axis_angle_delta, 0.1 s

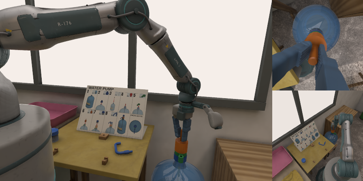R 559 -431 102, 1 0 -100, -45 -89 0, 14. Base. Camera -159 -501 465, 90 39 -21, 41 -91 3

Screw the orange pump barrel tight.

position: 0.0 0.0 -0.2; rotation: -0.71 -0.70 0.03 0.4; gripper: 2.6
base: 0.0 0.0 0.0
